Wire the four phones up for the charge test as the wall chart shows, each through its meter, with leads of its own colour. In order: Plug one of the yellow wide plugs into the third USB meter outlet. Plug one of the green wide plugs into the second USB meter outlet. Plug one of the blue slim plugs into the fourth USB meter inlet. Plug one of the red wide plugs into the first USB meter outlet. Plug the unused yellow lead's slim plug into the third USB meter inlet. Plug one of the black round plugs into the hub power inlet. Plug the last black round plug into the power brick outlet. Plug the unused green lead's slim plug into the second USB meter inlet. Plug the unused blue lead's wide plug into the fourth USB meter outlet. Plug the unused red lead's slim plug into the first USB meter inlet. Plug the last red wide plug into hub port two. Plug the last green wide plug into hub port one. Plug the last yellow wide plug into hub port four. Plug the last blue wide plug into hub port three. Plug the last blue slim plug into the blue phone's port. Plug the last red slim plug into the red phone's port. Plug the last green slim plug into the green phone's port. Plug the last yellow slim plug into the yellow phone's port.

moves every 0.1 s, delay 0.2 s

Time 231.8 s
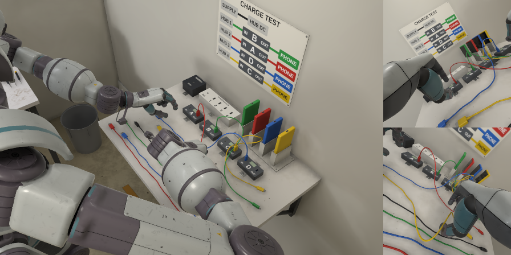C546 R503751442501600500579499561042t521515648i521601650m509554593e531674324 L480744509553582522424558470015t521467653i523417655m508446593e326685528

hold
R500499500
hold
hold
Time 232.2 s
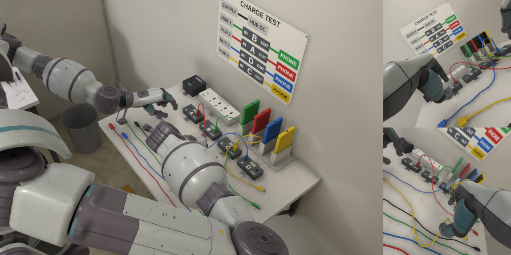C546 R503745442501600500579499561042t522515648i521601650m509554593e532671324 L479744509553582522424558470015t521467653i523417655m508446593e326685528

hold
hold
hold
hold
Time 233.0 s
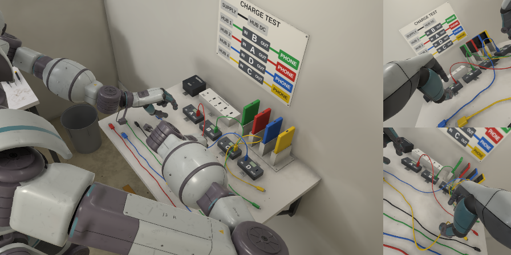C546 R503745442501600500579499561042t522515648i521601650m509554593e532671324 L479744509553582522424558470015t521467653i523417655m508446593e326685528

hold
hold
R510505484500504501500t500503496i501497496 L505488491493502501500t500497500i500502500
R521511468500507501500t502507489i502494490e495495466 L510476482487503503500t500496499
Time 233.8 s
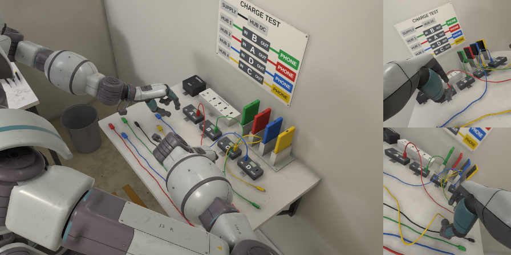C546 R512749430500600500585500553029t524524636i524592637m509554593e530669313 L483736501551586505421549463008t522462652i524421654m509446591e329681531

R527516458500509500500i500494500e488491462 L519495466481504504500t501488497i502513497
R524511465500508500500t500504500i501495500e490491470 L521496464481504503500t499504501i499497501m500500502
R514507478t500505500i500496500 L521500463482504503500m500500503
Rt500497499i500498499 L520501462482504503500t499509502
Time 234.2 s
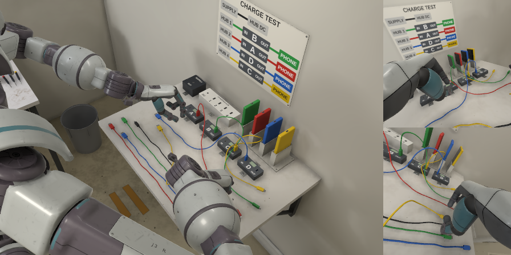C546 R523756411500600500591500541015t524533634i526582636m509554593e526665295 L491731486547586479417535457000t522455651i525429652m509446589e338680534

Rt501500498i501495498m500500498 L521500462482505503500m500500501e530506499
R500500501t501500500i500499500m499500500 L520502463482505503500i500499500e531505499
R500501500t500503501 L521501463482504503500e531507497
Rt500504501m500500501 L520502461481504504500e530510495
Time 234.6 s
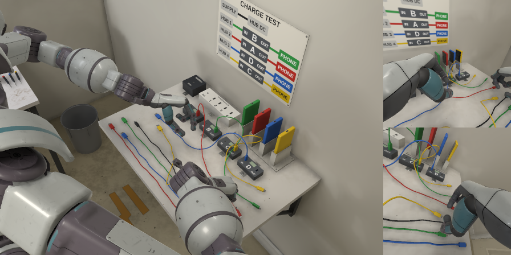C546 R526757408500600500592500539012t524534632i526577634m509554592e524663291 L499731469541579455413520455011t521464653i523420655m509446593e350684533

Rt499502499i500498499 L521499461482504503500e531509494
Rt500500499i500500501 L520501462482504503500e531509494
Rt500500499i500499500 L519502465483504503500e530509493
Rt500501500i500501500 L517501469485503502500e526507493
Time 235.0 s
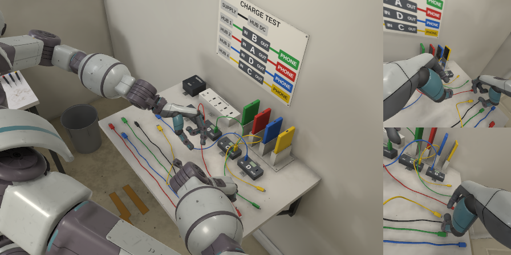C546 R526757408500600500592500538008t524537633i526577635m509554592e524664291 L509731450534565432409503458011t521464653i523420655m509446593e366688531

L511500481491502501500e516503495
Rt500501501 Le506501498
hold
hold
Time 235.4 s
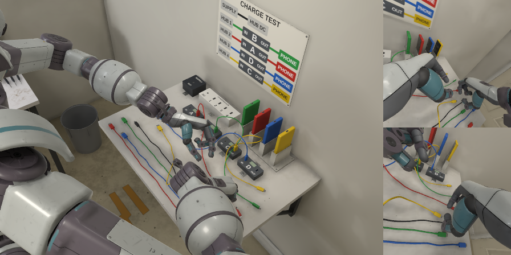C546 R526757408500600500592500538008t524538633i526578635m509554592e524663291 L514731441530555422408495461011t521464653i523420655m509446593e373689529

hold
hold
hold
R500511502500501500500 L501507496
R499521504500502500500 L503514492
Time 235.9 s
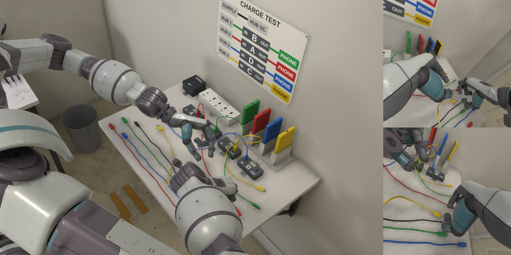C546 R526757408500600500592500539008t524538633i526578635m509554592e524664291 L513731441530555422408495461011t521464653i523420655m509446593e373690529

R499526504500502500500 L504520490500501500500
R500522503 L505517492
R500517501 L503510495
R499512500 L500504497
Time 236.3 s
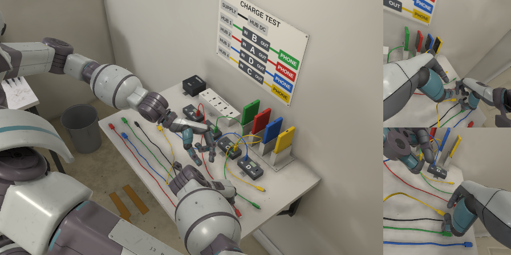C546 R525764409500600499593500537008t524538633i526578635m509554592e524668293 L514736439530555422408495461011t521464653i523420655m509446593e374693527

R500505499
L499500500
hold
hold
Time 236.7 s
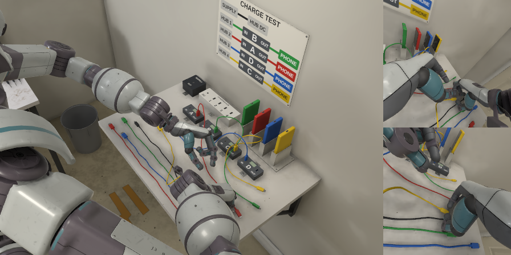C546 R525769409500600500593500536008t524538633i526578635m509554592e523670295 L515738437530555422408495462011t521464653i523420655m509446593e375695526

hold
Rt500503500i500497500
Rt500505500i501495500
hold
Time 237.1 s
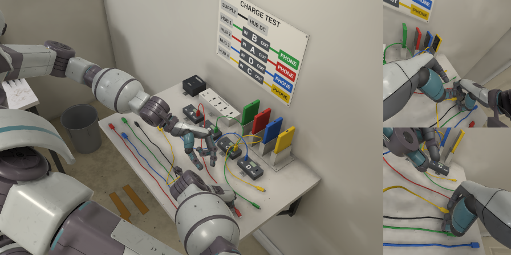C546 R525769409500600500593500536007t524538633i526578635m509554592e523670295 L515738437530555422408495462011t521464653i523420655m509446593e375695526

Rt500503500i501495500
Rt500503500i500495500
Rt500503500
Rt500500499i500499499
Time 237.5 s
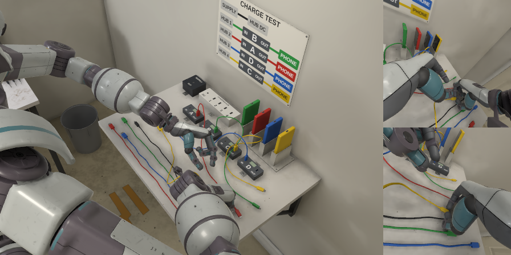C546 R525769409500600500593500536000t524543634i527572635m509554592e523670294 L515738437530555422408495462011t521464653i523420655m509446593e375695526

Rt500502498i500497498m500500498
R500498500m500500496
R500493501t500503499i500496499e503495501
R500489501503500501500m500500496e501492495
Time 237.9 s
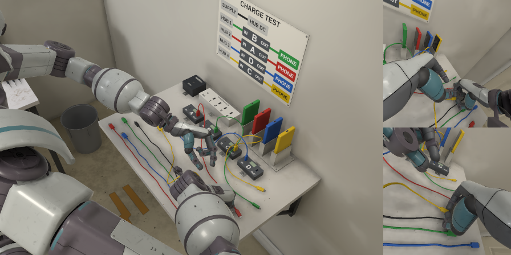C546 R525769409500600500593500536000t524543633i527571635m509554590e523670294 L515738437530555422408495462011t521464653i523420655m509446593e375695526

R499488501509501503500t501504498i501496498m500500497e496490484
R499488500513501505500t501506498i501495498m500500497 L503507494
R498488500515501506500i501494497m500500497 L507521482500501500500
R499489500516500506500 L509530473e514524480
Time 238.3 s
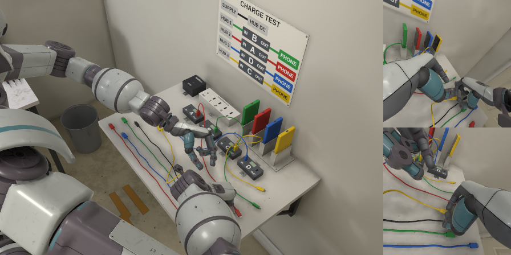C546 R525765410498600507593500536000t524543633i527570636m509554586e523668292 L515738438530555422408495462011t521464653i523420655m509446593e375695526

R499489500516500506500t500507497i501493496m500501497 L510530474
R499491501513500505500t501508496i502492496m500501497 L508521482500500500500
R499495501 L503511491
Rm500500498
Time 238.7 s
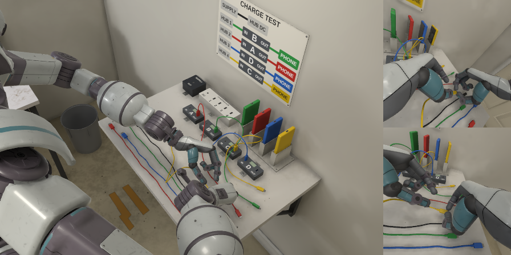C546 R524760411490596528594500535000t524544634i527570636m509555583e519664282 L519749428528555421407495463011t521464653i523420655m509446593e380703519

R500499501501500500500t500507497i500494497m500500498
R500500500m500500498
hold
hold
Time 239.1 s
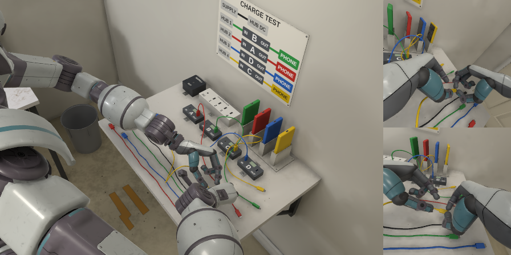C546 R524759411489594532594500535000t524544634i527570636m509556580e518663279 L519751427529555421407495463011t521464653i523420655m509446593e381705517

hold
hold
L498508494497494499500e487522484
L497516488495489498500e475542467
L497519484495490498500e476547461
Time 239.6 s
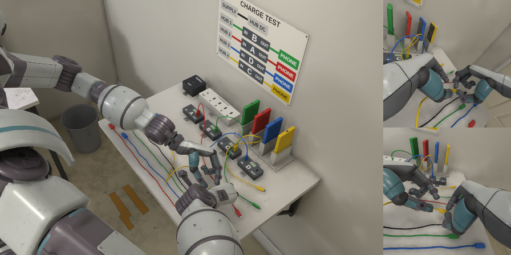C546 R524759411489594532594500535000t524544634i527570636m509555579e518663279 L519751427529555422408495462011t521464653i523420655m509446593e379707515

L502512487497494498500e486533469
L504509490
Rt501504498i501495497 L504506492
L503504495
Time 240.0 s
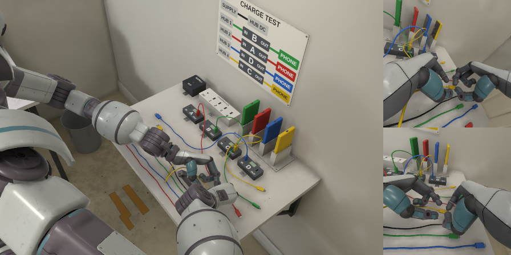C546 R524759411489594532594499535000t524544634i527570636m509555579e518663279 L519756422538550422412494453011t521464653i523420655m509446593e373720505

hold
hold
hold
hold
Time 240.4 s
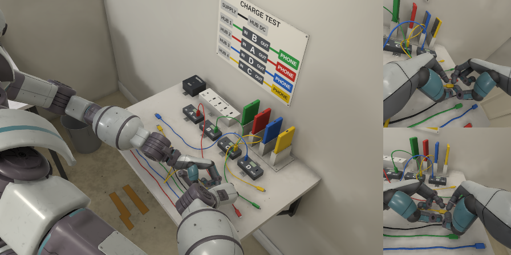C546 R524759411488594532594500535000t524543634i527570636m509555579e518663279 L520758420539549422412494452011t521464653i523420655m509446593e374722502

hold
hold
hold
hold
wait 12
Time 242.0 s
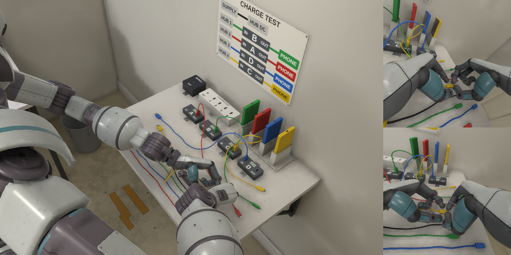C546 R524759411489594532594500535000t524543634i527570636m509555579e518663279 L520758420539549422412495452011t521464653i523420655m509446593e374722502

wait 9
L500500500500501499500t500496500i500504500
L499501500t500495500i500505500
Lt500495500i500505500
Lt500496500i501505500
Lt500496500i501505500
Lt500496500i501506500
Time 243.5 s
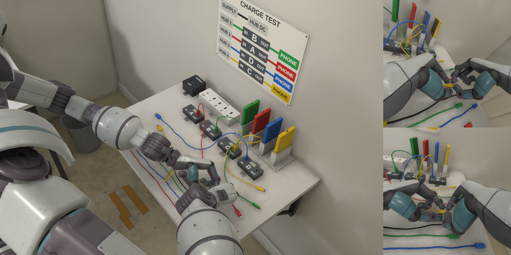C546 R524759411489594532594500535000t524543634i527570636m509555579e518663279 L520759420539549422412495453004t521460653i524425655m509446593e374722502

Lt500498500i500500499
L500500500t500493498i501508497m500500499
Lt501487496i502515495m500500496
Lt502482494i503520494
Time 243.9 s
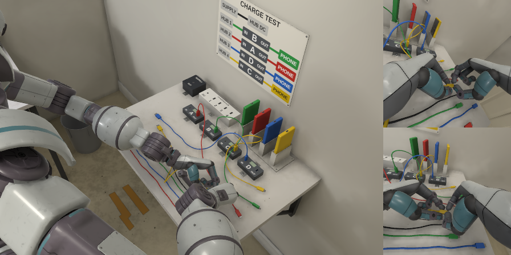C546 R524759411489594532594500535000t524543634i527570636m509555579e518663279 L520758420539549422412495453001t521457654i524427656m509446593e374722502

Li503519494m500500496
L500500500m500500496
Lm500500496
Lm500500496
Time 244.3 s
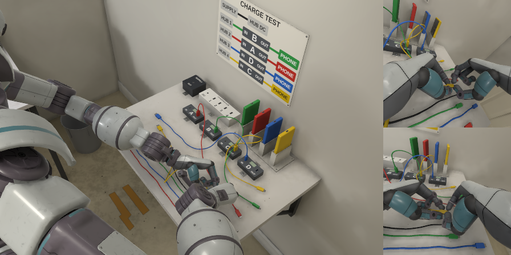C546 R524759411489594532594500535000t524543634i527570636m509555579e518663279 L520758420539549422412495453000t521456653i524429655m509446589e374722502

Lt505484495m500500497
Lt506484495
Lt506484495
Lt506484495
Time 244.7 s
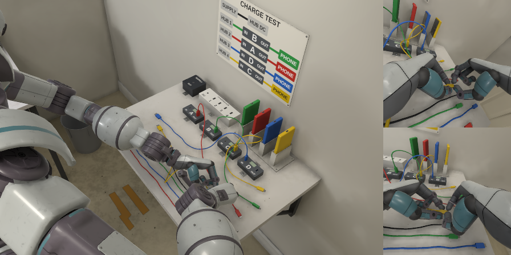C546 R524759411489594532594500535000t524543634i527570636m509555579e518663279 L520758420539549422412495453000t522456653i524429655m509445584e374722502

hold
Lt504484495
hold
hold
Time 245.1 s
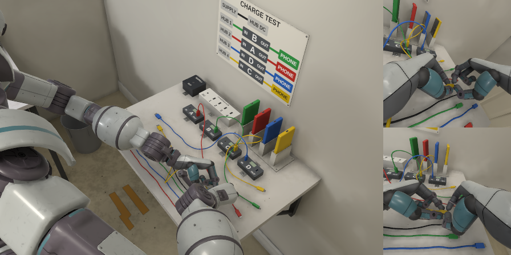C546 R524759411488594532594500535000t524543633i527570636m509555579e518663279 L520758420539549422412495453000t524457653i524429655m509446583e374722502

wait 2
Rt500502500i500498499
Rt499500500i500499500
Rt500499500i500501500
hold
Rt501498500i500502500
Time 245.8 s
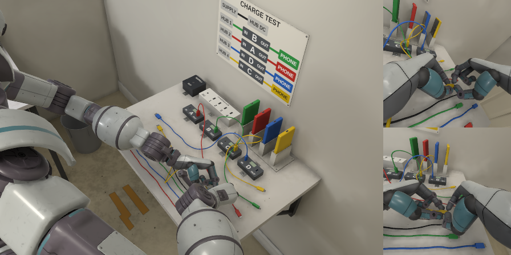C546 R524759411488594532594500535000t524543634i527570636m509555579e518663279 L520758420539549422412495453000t524457653i524430655m509446583e374722502

Rt500498500
Rt500495500i499505500m500500501
Rt500494500i499508500m500499506
Rt500496500m500500507
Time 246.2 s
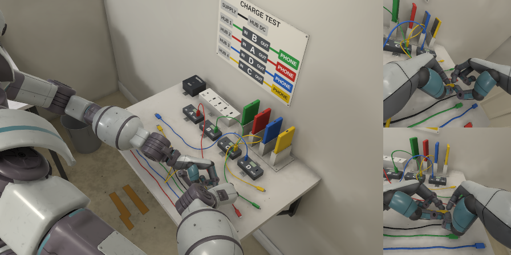C546 R524759411489594532594500535002t524541634i527572636m509555579e518663279 L520758420539549422412495453000t525457653i524430655m509446583e374722502

Rt500499500m500500507
Rm500500507
Rm500499506
hold
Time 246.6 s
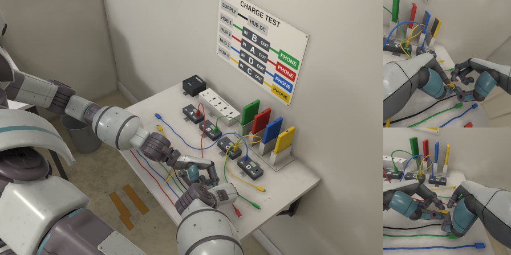C546 R524759411489594532594500535010t524536633i526579636m509555586e518663279 L520758420539549422412495453000t525457653i524430655m509446583e374722502

hold
R500499500
hold
R502493496502500501500
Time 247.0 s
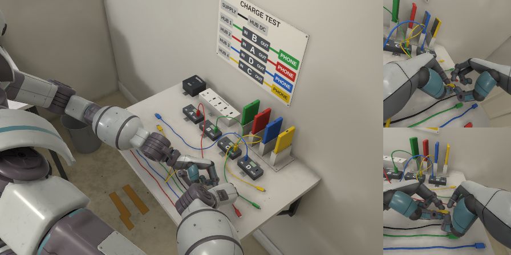C546 R524759411489594532594500535010t524537633i526580636m509554592e518663279 L520758420539549422412495453000t525457653i524430655m509446583e374722502

R504485489506500503500m500500501
R508478479510500504500
R511479470512500504500
R510485472510500504500
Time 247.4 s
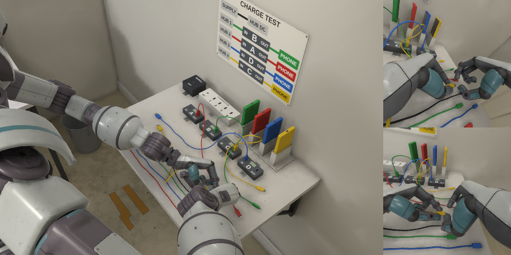C546 R525753407486591538594500535010t524537633i526580636m509554593e514657272 L520758420539549422412495453000t525457653i524430655m509446583e374722502

R505493484
R501498497502500501500
hold
hold
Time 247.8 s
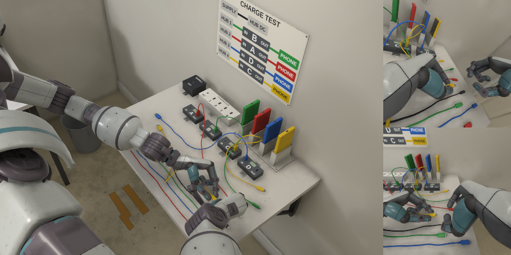C546 R528749400483587546594500535010t524537633i526580636m509554593e509651263 L520758419539549422412495453000t525457653i524430655m509446583e374722502

hold
R500500499
hold
hold
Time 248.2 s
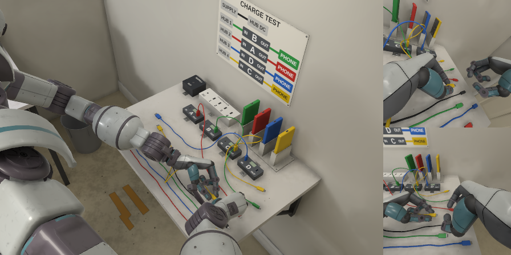C546 R528749400483587547594500535010t524537633i526580636m509554593e509651263 L520758420539549422412495453000t525457653i524430655m509446583e374722502

L500484508507500503500
L499468516513500507500
L499456521517500509500
L498459521518501511500e528456534
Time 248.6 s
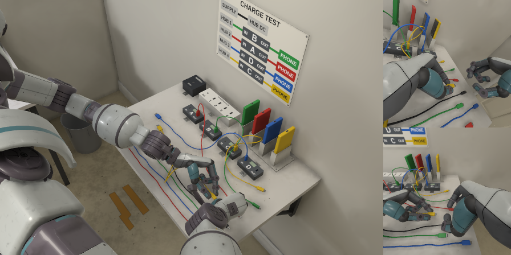C546 R528749401483587547594500535010t524537633i526580636m509554593e509651263 L520752423537557427412496452000t525457653i524430655m509446583e376718506

L499457521518501511500e532453532
L500457522518501511500e534453528
L500462523518501511500e534456522
L502465525519501511500
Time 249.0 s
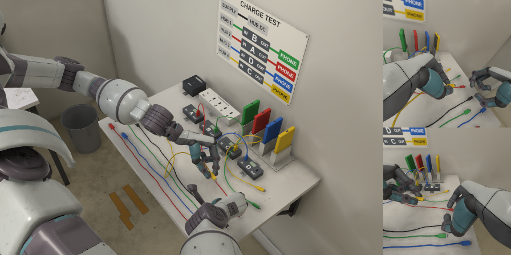C546 R528749401483587547594500535010t524537633i526580636m509554593e509651263 L519738431529575440413495451000t525457653i524430655m509446583e384705516

L506471528519501511500
L510480531518501512500
L515489535518500512500e533463506
R500499500500500499500 L518494538518500511500e532465503
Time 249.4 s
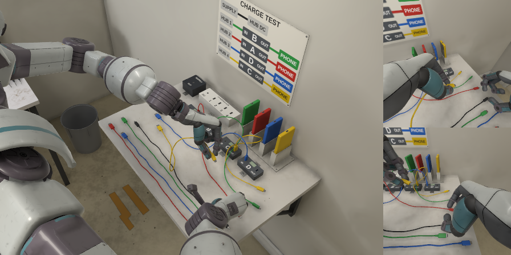C546 R528749400483587546594500535010t524537633i526580636m509554593e509651263 L520725444515592464413495451000t525457653i524430655m509446583e399686524

R498491503500498494500 L520497540519500511500
R497483506499495488500 L520498540519501511500
R497480509499493485500 L519498540518501510500
R499483511499493484500 L519500539518500510500e527474493
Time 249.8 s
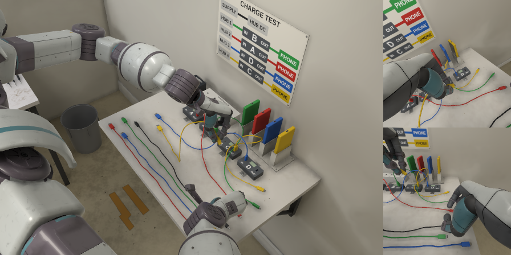C546 R527746402489588546592492538010t524537633i526580636m509554593e509651263 L527724461500599488414494449000t525457653i524430655m509446583e412673524

R502488513499493484500 L519502537518500510500e529476491
R506492514499493484500e507506509 L519504534518500510500e529479488
R509499515499493484500 L515514527518500510500e528488485
R513500517499493484500 L512521520519500510500
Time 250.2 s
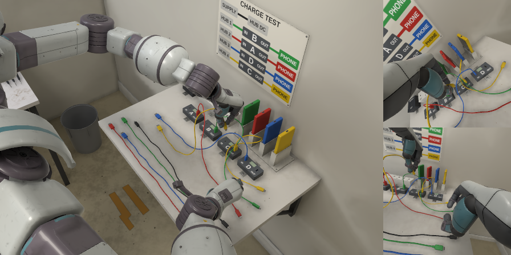C546 R528741406502590544585475546010t524537633i526580636m509554593e509652264 L533724476488599509415494448000t525457653i524430655m509446583e420665522

R514504518499492484500 L507532510519500510500
R516506518499492484500 L504541503518501510500
R516507518499493484500 L502545498516501508500e526513471
R516507518499493484500 L502544497514501507500e522514473
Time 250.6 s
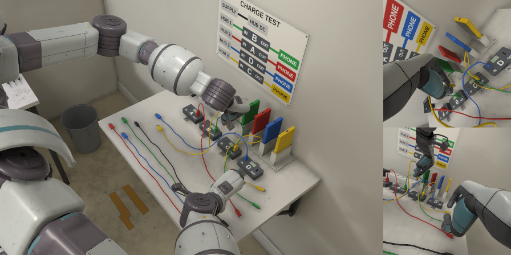C546 R534741413518589543572458556010t524537633i526580636m509554593e513656269 L537734484473591533416494446000t525457653i524430655m509446583e431663515

R515507518499493484500 L501535498e513513480
R514507516499494486500 L499526499503500501500e505512489
R509503510500496491500 L499512500e500506496
R502502504
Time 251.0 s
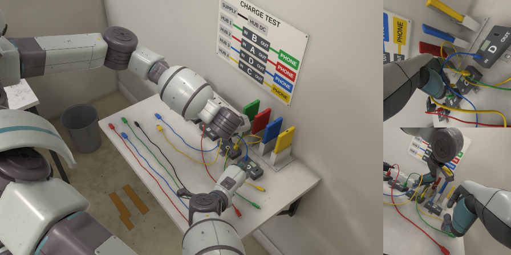C546 R542744421535583544553444564010t524537633i526580636m509554593e516664277 L537750484466582546416495446000t525457653i524430655m509446583e440669503

hold
hold
hold
hold
